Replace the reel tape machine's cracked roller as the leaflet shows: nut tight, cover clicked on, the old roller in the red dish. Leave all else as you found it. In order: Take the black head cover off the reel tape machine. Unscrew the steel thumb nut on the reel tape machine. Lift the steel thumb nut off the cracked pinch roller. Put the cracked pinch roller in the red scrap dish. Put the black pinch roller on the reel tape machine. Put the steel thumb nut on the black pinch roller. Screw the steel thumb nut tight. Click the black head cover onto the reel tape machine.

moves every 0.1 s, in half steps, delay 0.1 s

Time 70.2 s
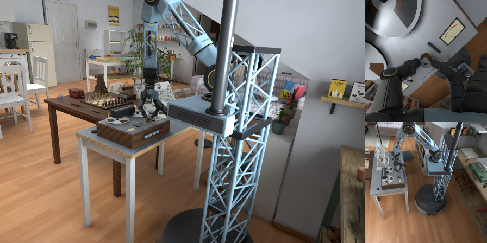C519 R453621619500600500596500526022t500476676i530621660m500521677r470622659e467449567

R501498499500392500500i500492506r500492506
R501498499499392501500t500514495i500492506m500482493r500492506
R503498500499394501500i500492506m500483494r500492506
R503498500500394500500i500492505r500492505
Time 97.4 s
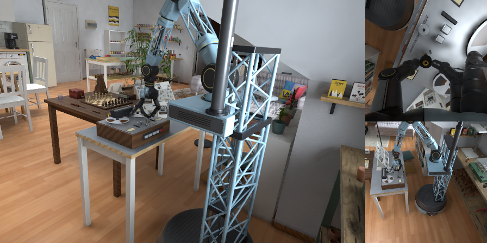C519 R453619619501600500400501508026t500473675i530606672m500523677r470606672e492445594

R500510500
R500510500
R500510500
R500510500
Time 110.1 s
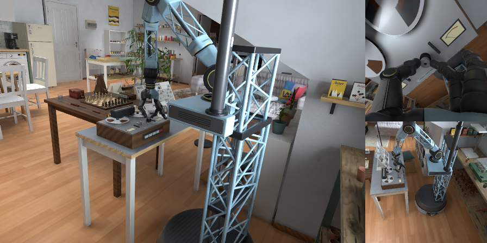C519 R453621619500600500600500493020t500475676i530595677m500519678r470603673e463452562

R501500501500528500500
hold
hold
R500500500500500500500
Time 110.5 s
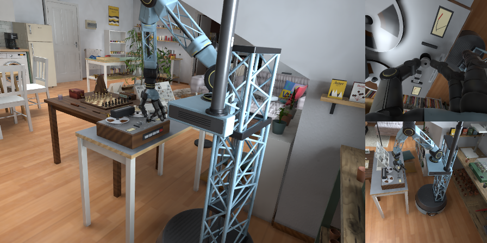C519 R453621618500600500596500471020t500476676i530595677m500519678r470603673e461452560

hold
hold
hold
R501500501500496500500t500511496m500486494r500504498
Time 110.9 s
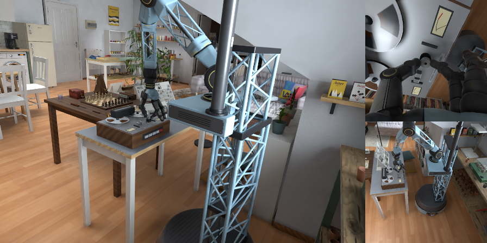C519 R453621618500600500595500470020t500476676i530595677m500519678r470603673e461452560

R501500501500494500500t500504499m500495498r500501499
R500500503500494500500t500499500m500501500r500500499
R501500501500488500500r500499501
R501500501500454500500t500499500
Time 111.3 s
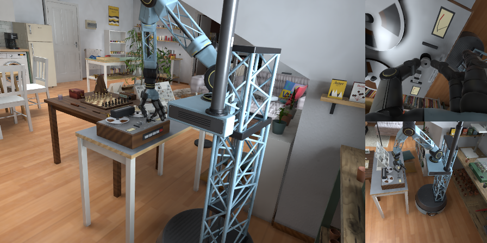C519 R453621619500600500597500476024t500474676i530595677m500521678r470603673e462452561

R500500500500416500500t500499500m500501500r500501500
R500500500500398500500t500497500i500504498m500503500
R501500499500394500500t500494500i500512493m500507500r500508495
R501500499500392500500i500517491r500509494
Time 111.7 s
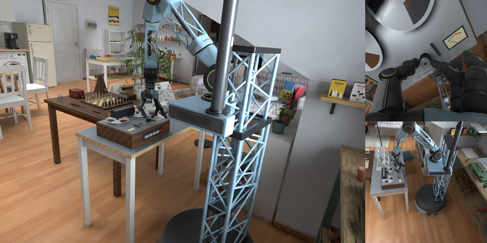C519 R453621619500600500589499546029t500471676i530598675m500524678r470606672e469449569

R500498500499392501500t500497500i500522486r500515489
R499498499499394501500t500500499i500516489r500511491
R500500500499394501500t500502500i500510492r500506495
R500500500499392499500i500507494r500505496
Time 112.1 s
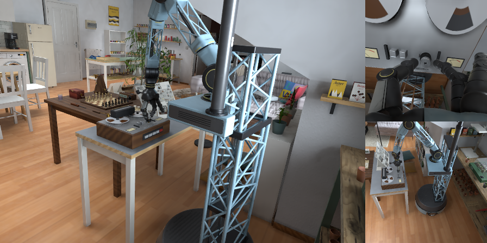C519 R453621619500600500536500593036t500469676i530618662m500528678r470617664e475447576

R500498500500392500500t500501500i500505496r500510492
R500498500499394501500
R501500499499394501500r500505496
R500502500500394500500r500502498
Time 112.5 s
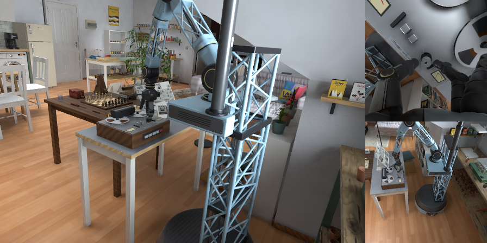C519 R453621619500600500446500584035t500470676i530625657m500528678r470624658e484445586

R500500500500394500500
R500500500499394499500
R501500501497394500500
R500500500499394501500
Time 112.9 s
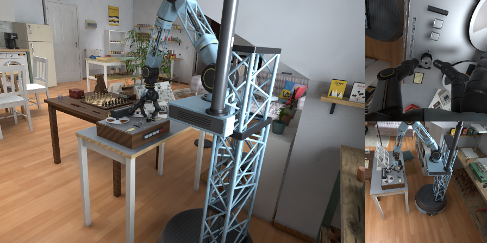C519 R453621619500600500402500518035t500470676i530624657m500528678r470624657e490445594

R501500499499394501500
R501500499500394500500
R499500501500394500500
R500500500499394501500
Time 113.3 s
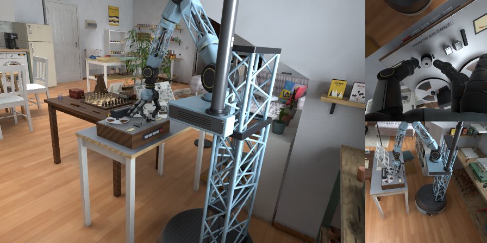C519 R453621619500600500420500440035t500470676i530624657m500528678r470625657e498447601

R500500500499394501500
R500500500500394500500
R500500500500394500500
R500500500499396501500
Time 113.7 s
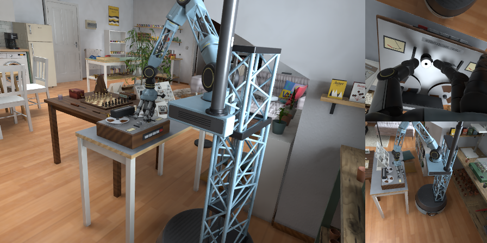C519 R453621619501600500490500400035t500470676i530624657m500528678r470625657e506450610

R500500500499400501500
R500500500500434503500
R499500499501476501500
hold
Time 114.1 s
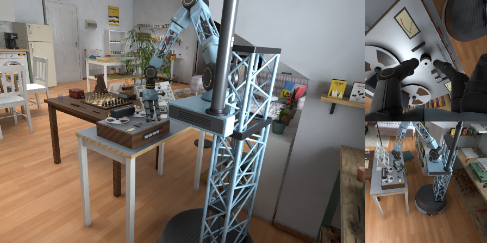C519 R453621619500600500540500408035t500470676i530624657m500528678r470625657e512452616

hold
R501500501t500501500m500498500
R501500501499504499500t500504500m500495500
Rt500508500m500491500
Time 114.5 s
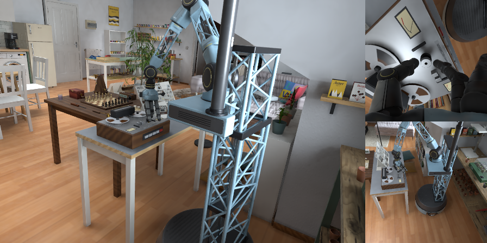C519 R453621619500600500538500408033t500471676i530624657m500527678r470625657e512452616

R500500500500510500500t500510500m500494500
R500500500500546500500t500505500m500494500
R500500500500584500500t500501499m500495498
R500500500500602500500t500506497i500498502m500487495r500496504
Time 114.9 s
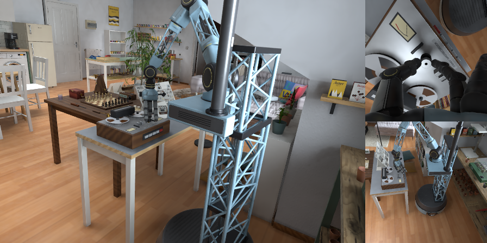C519 R453621619500600500505500400023t500476676i530624657m500522679r470625657e508451613

R500498500500606500500t500511496i500494505m500480492r500493506
R500498500500608500500t500513495i500491508m500479491r500493506
R501498501501608499500t500513495i500491507m500479491r500492506
R501498501501606499500i500492506r500492506
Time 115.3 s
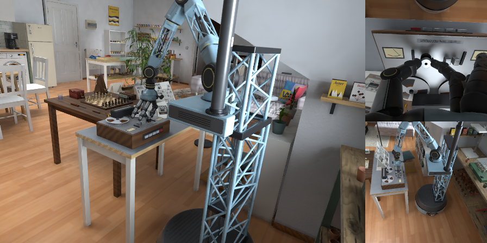C519 R453621619500600500430500429020t500477675i530617664m500521678r470617663e500447603

R501498501500606500500i500492506m500478492r500492506
R501498501499608499500t500512496i500492505r500492505
R501498501499608499500i500492505r500492505
R501498501501606499500i500496502m500478491r500493504
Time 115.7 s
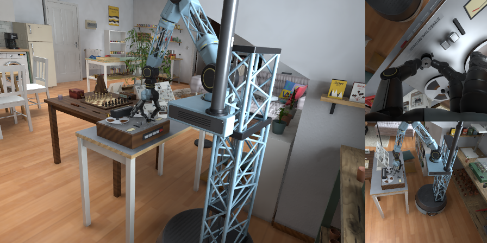C519 R453621619500600499400500503020t500477675i530607671m500521678r470607670e493446596

R501498501501606499500i500495503r500492504
R501498501501608499500i500495503r500493504
R501498501500608500500i500494503r500494503
R501498501500606500500i500497502r500494503
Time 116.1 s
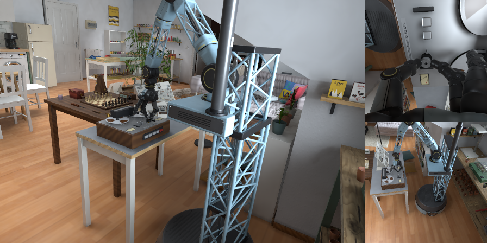C519 R453621619500600500435500576020t500477676i530601674m500520678r470599674e485445588

R503500503499606499500
R503500500500606497500t500513495i500498501
R503498500501606499500i500500499m500480492
R503498500501608499500
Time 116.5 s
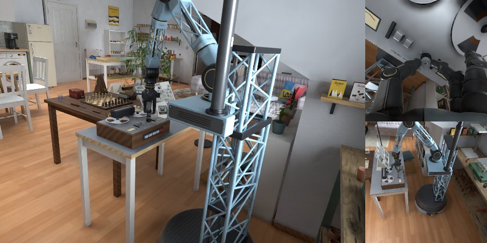C519 R453621619500600500511500599020t500476676i530599675m500520678r470595676e478446580

R503500500500608500500i500499500r500499500
R501500501500606500500i500496502
R503498500501606499500
R503498500501606499500
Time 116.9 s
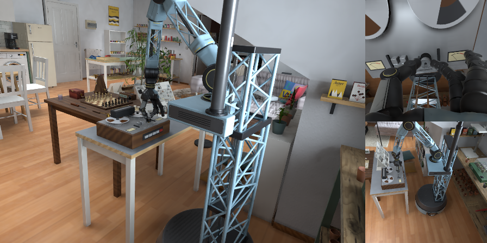C519 R453621619500600500581500559020t500476676i530597676m500519678r470594676e470448571

R500500500501606499500
R501500501500606500500
R501498501500600500500
R501498501501566499500
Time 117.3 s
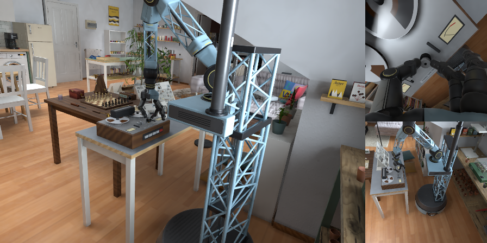C519 R453621619500600499598500483020t500476676i530596676m500519678r470594676e463452562

R500498500501524499500
hold
R500498503
Rt500512496i500499500m500483494
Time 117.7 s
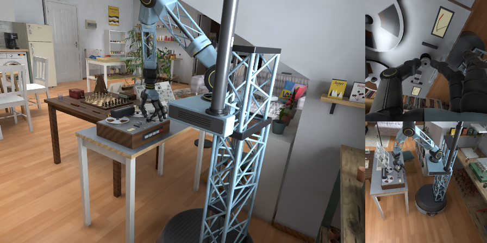C519 R453621619500600500596500472020t500476676i530596676m500520678r470594676e461453560

Rt500505499m500493498
Rt500499500i500501500m500499500
R501498501500496500500i500501500m500500499
R501500501500492500500t500499500m500500499
R501500501500462500500t500499499m500500499
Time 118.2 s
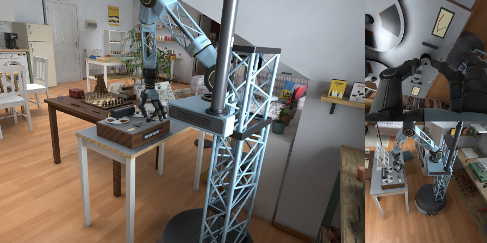C519 R453621619500600500597500474024t500474676i530596676m500522678r470594676e461452561

R500500500500422500500t500498500m500502500
R501500499500398500500t500494500i500507497m500507500r500507497
R501500499500392500500t500493500i500516491r500518490
R499500499499392501500i500517490m500504500r500520489
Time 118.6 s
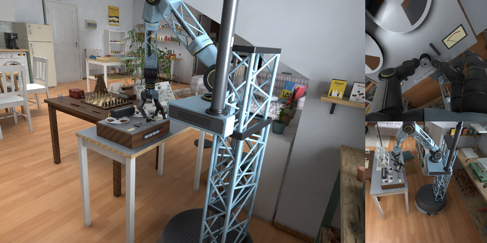C519 R453621619500600501595500533031t500471676i530600675m500525678r470598675e466450566

R500500500497394500500t500499500i500514491r500518488
R500498500499394499500t500502500i500512491r500514489
R500498500500392500500i500510492r500510492
R500500500499392501500i500506495
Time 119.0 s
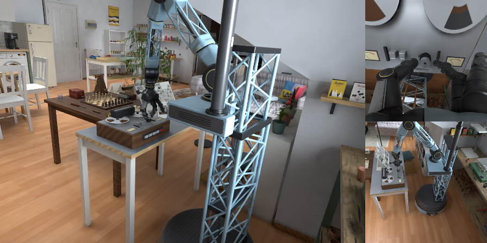C519 R453621619501600501530499595035t500469676i530618663m500528678r470621660e476447577

R500500500499394501500i500505496r500503497
R500500500499394501500i500505496r500501499
R501498499500394500500
R501500501500394500500
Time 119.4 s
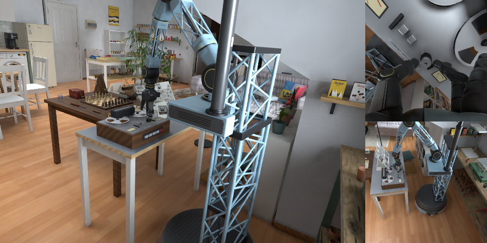C519 R453621619500600501450499587035t500470676i530623658m500528678r470625657e483445585

R500500500497394500500
R500500500497394500500
R500500500500394500500
R501500499500394500500
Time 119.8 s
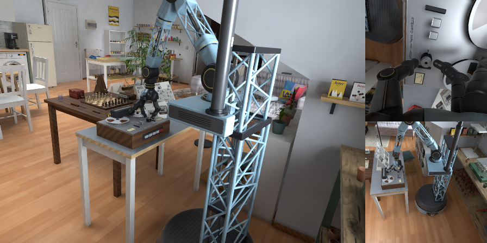C519 R453621619500600500405500532035t500470676i530625657m500528678r470625657e488445591

R501500499499394501500
R501500501499394501500
R500500500500394500500
R499500499500394500500
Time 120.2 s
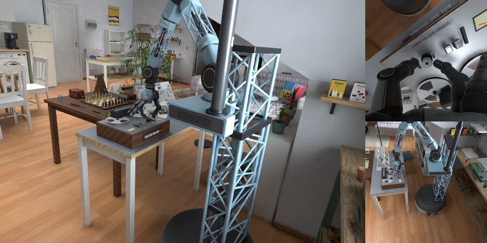C519 R453621619500600500418500443034t500470676i530625657m500528678r470625657e497447601

R500500500499394501500
R501500501499394501500
R500500500500394500500
R499500499500394500500
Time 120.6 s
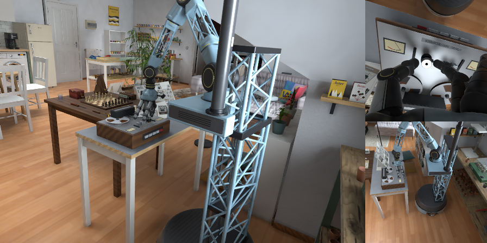C519 R453621619500600500486500401034t500470676i530625657m500528678r470625657e506449610

R500500500499398501500
R501500501499426501500
R500500500500468500500
R499500499500494500500
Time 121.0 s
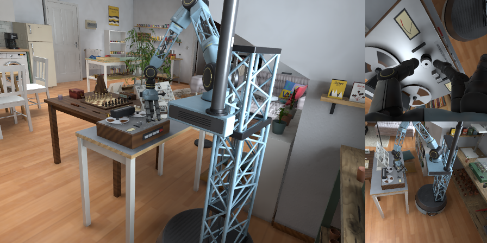C519 R454621619500600500540500408034t500470676i530625657m500528678r470625657e512453617

hold
hold
Rt500504500m500496500
R499500499500504500500t500507500m500492500
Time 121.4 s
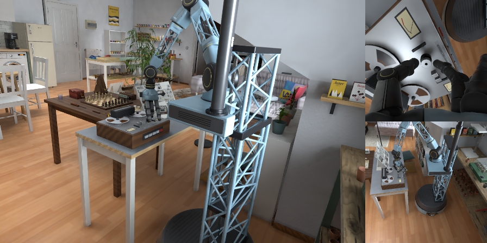C519 R453621619500600500539500408033t500471676i530625657m500527678r470625657e512453617

Rt500510500m500489500
R500500500500504500500t500502500i500499500m500496499r500499501
R500500500500530500500t500505498i500496503m500491496r500495504
R500500500500570500500t500510496i500493506m500483493r500493506
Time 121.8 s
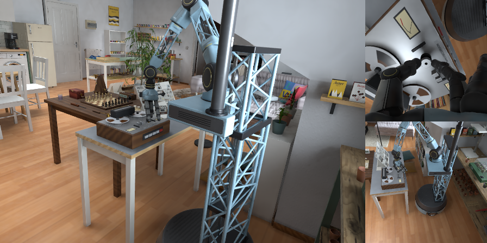C519 R454621619500600500529500404023t500476676i530623658m500522678r470624658e511452615

R499500499500596500500t500512495i500492506m500480492r500493506
R500498500500606500500t500513496i500492506m500480493r500492506
R500498500501608499500i500492506r500492506
R500498500501608499500i500492505r500492506
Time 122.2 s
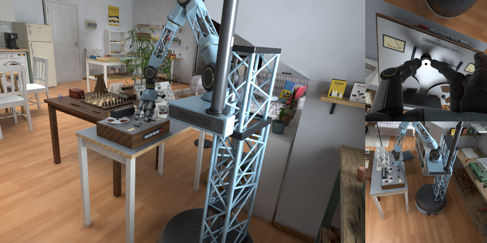C519 R453621619500600500453500412020t500477675i530614665m500521678r470614665e502448606

R499498501500608500500i500492505r500492505
R500500503500606500500i500492505m500480492r500492505
R501500501499606499500i500492505r500492505
R500498500500608497500i500492504r500492505
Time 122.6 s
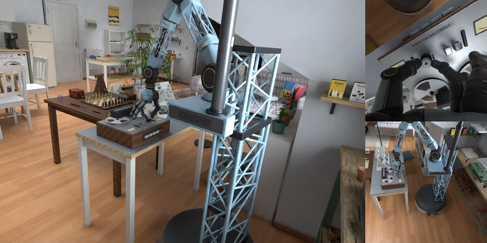C519 R453621619500600500403500474020t500477675i530605671m500521678r470605671e495446598

R500500503501608499500i500491504r500493504
R501500501501606499500i500493504r500496502
R501498501500606500500
R503500503500606500500
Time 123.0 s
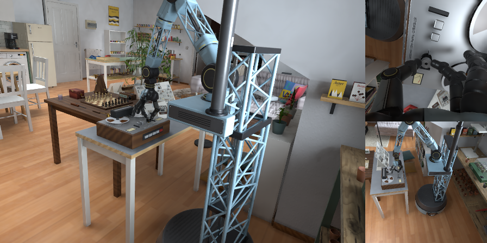C519 R453621619500600500416500554020t500477676i530596676m500521678r470599675e487445591

R503500503501606499500i500498501r500498500
R501500501501608499500
R503500503500608500500t500512495r500497501
R504500501500606500500
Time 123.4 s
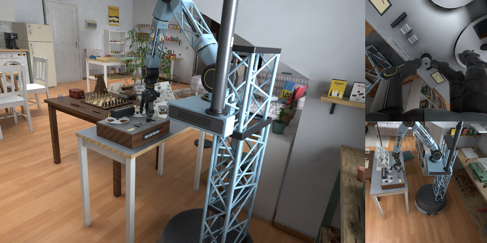C519 R453621619500600500483500599020t500477676i530594677m500520678r470596675e481446583

R504500501500606500500
R503500500500608497500
R503500500500608497500
R503500500500606500500m500482493r500499500
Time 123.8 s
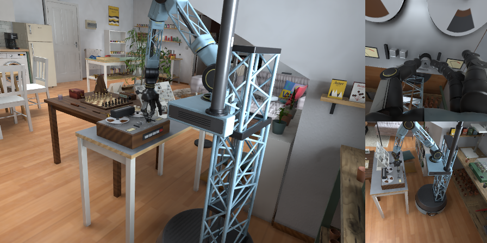C519 R453621619500600500561500579020t500476676i530594677m500520677r470595676e473448574

R503500500500606500500
R503500500501606499500
R501500499501606499500
R501500499501604499500
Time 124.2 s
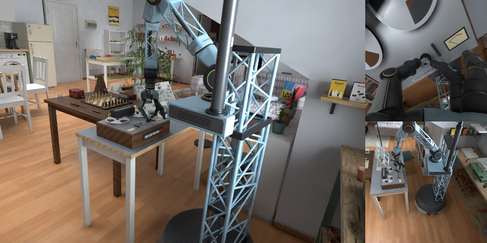C519 R453621619500600500600500509020t500476675i530594677m500520677r470594676e465451565

R501498501500582500500
R501498501500540500500
R501500501500510500500
hold
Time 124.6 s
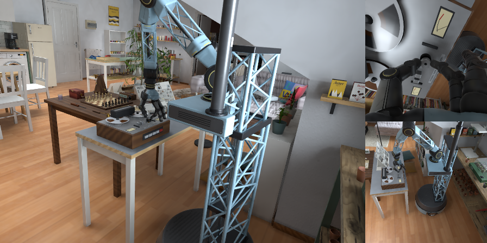C519 R453621619500600500596500471020t500476675i530594677m500520678r470594676e461453561

hold
Rt500508498m500490497
R500498500500496500500t500501500m500499500
Rt500499500m500501500
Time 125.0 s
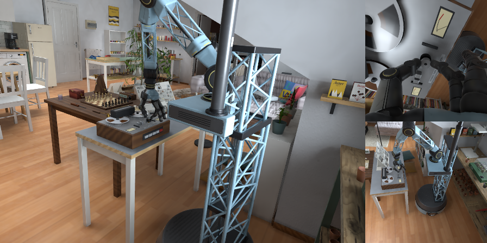C519 R453621619500600500596500472021t500476676i530594677m500520678r470594676e461453561

R500500500500488500500
R500500500500452500500t500499499m500500499
R500500500500416500500t500499500m500501500
R501500501500398500500t500495500i500502499m500504500r500502499
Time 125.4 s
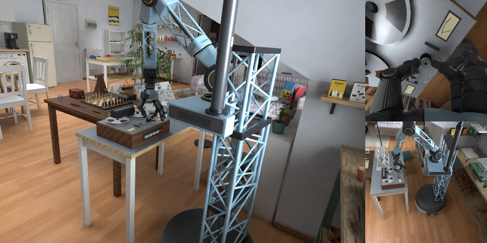C519 R453621619500600500600500506025t500474676i530594677m500522678r470594676e464451565

R500500500500392500500t500494500i500516491m500506500r500514493
R500498500500392500500i500517491m500505500r500517491
R501498499500394500500t500499500i500517490r500521488
R501500499499394501500i500516489r500518488
